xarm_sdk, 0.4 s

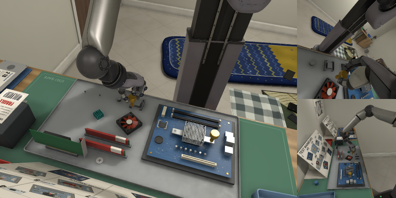R 385 -370 893, -2 4 -100, -56 83 4, 18, tips 12 24 104, 20 54 105, 5 55 105, -8 36 47. Base. Camera 832 -347 1361, -69 4 -73, 0 100 6
arm.set_servo_cartesian([385.1, -369.6, 893.4, 177.7, 0.2, -145.8])
arm.set_gripper_position(195)
arm.move_thumb(11.9, 23.6, 104.4)
arm.move_index(19.7, 54.3, 105.2)
arm.move_middle(5.3, 55.1, 104.8)
arm.move_ring(-8.2, 35.9, 47.0)
base.move(0.0, 0.0, 0.0)

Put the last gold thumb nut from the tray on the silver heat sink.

arm.set_servo_cartesian([421.4, -308.4, 897.4, 177.0, 1.6, -126.1])
arm.set_gripper_position(33)
arm.move_thumb(12.9, 33.7, 101.3)
arm.move_index(19.6, 49.7, 104.0)
arm.move_middle(4.6, 49.9, 102.5)
arm.move_ring(-8.2, 35.9, 46.9)
base.move(0.0, 0.1, 0.0)
